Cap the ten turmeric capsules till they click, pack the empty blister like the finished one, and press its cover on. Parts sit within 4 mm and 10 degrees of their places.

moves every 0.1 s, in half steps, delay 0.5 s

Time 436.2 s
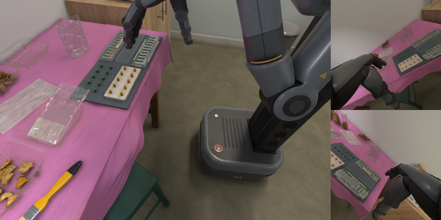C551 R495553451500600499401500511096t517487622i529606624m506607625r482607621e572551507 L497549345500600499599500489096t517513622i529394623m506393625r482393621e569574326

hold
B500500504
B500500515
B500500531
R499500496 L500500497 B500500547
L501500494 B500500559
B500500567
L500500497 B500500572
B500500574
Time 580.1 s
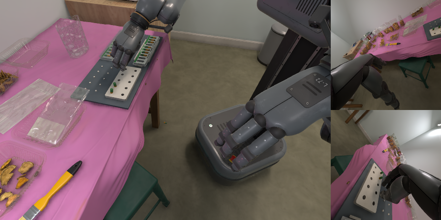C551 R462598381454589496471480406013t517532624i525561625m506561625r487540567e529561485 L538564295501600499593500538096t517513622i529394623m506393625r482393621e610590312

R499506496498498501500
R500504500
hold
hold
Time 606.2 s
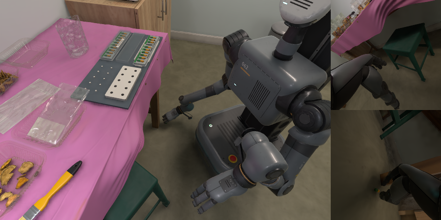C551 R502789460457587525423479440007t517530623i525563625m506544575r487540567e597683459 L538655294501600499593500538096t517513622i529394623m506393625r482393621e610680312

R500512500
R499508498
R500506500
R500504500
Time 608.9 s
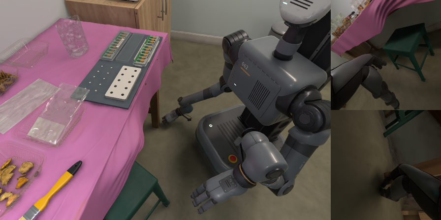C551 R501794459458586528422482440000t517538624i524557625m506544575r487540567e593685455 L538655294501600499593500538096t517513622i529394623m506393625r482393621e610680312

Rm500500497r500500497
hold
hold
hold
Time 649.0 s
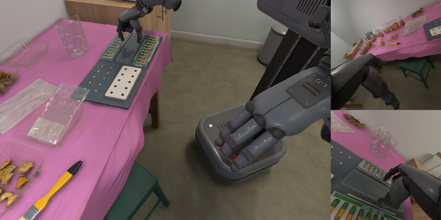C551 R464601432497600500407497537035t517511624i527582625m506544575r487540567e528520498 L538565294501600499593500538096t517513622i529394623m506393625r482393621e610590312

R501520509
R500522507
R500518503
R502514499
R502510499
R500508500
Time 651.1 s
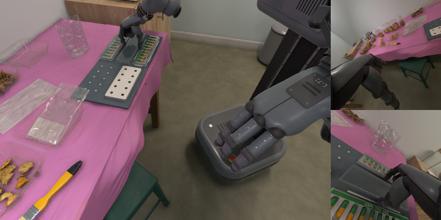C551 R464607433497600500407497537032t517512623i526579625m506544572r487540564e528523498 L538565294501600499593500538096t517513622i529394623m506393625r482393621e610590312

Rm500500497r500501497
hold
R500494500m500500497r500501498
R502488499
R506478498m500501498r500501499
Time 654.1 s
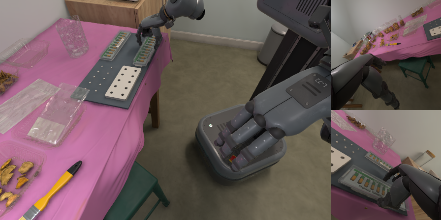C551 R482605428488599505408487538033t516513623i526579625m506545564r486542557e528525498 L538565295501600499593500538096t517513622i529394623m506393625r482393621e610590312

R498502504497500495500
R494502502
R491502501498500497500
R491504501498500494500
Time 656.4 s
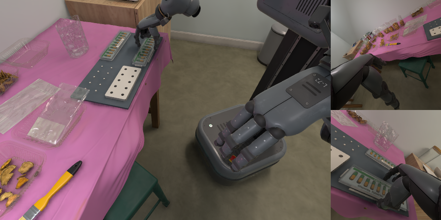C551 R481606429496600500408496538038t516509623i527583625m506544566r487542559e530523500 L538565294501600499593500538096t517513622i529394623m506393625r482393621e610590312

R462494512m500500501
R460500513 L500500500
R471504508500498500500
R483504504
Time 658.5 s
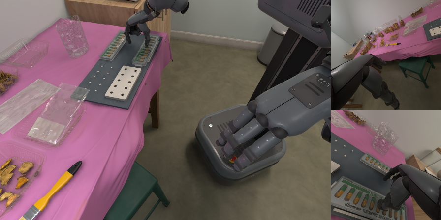C551 R471604432498600499407499537038t515509623i527583625m506544575r487540566e530521500 L539565294500600499593500538096t517513622i529394623m506393625r482393621e610590312

R502466499t503496501i500504500
R500442503t500490499i501510500
R499428508t498485499i502514500
R491424516t497483498i501516499
R488424521t498486497i501513498
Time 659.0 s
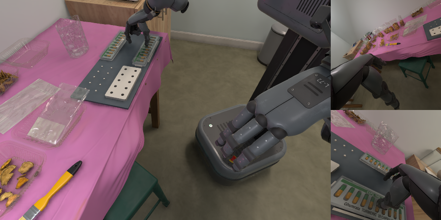C551 R471604432499600500407499537037t518510624i527583625m506544575r487540566e530520500 L538565295501600499593500538096t517513622i529394623m506393625r482393621e610590312

R486430525t499492498
R484438526
R484450526i500501500
R487460524
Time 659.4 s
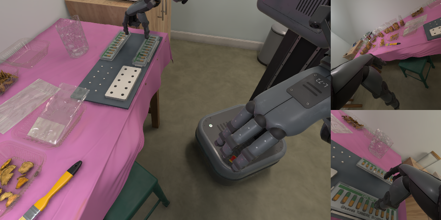C551 R471591433497600500407497537055t518498624i528595625m506544575r487540566e534512502 L538564294501600499593500538096t517513622i529394623m506393625r482393621e610590312

R490474517
R492486510
hold
hold
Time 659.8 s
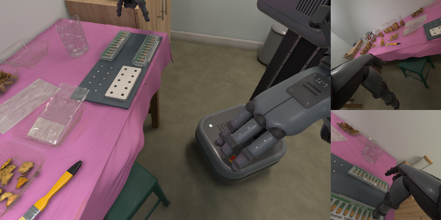C551 R467577439497600500407497537071t517487622i529605623m506544575r487540566e541504504 L538565294501600499593500538096t517513622i529394623m506393625r482393621e610590312

R500500500
hold
hold
hold
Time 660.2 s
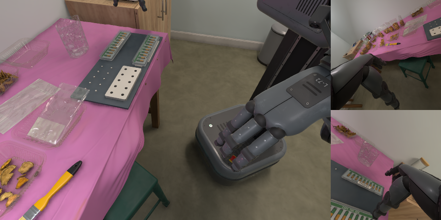C551 R466572442497600500407497538071t517487622i529605624m506544575r487540566e543502505 L538565294501600499593500538096t517513622i529394623m506393625r482393621e610590312

hold
hold
hold
hold
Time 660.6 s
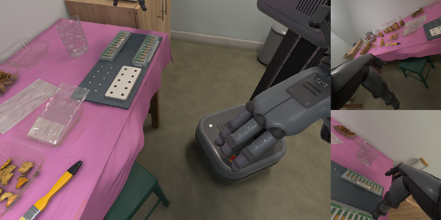C551 R465572442497600501407497537071t517487622i529605624m506544575r487540566e543502505 L538565294501600499593500538096t517513622i529394623m506393625r482393621e610590312

hold
hold
hold
hold
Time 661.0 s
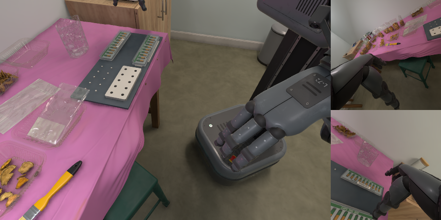C551 R465572442497600501407497538071t517487622i529605624m506544575r487540566e543502505 L538565294501600499593500538096t517513622i529394623m506393625r482393621e610590312

done
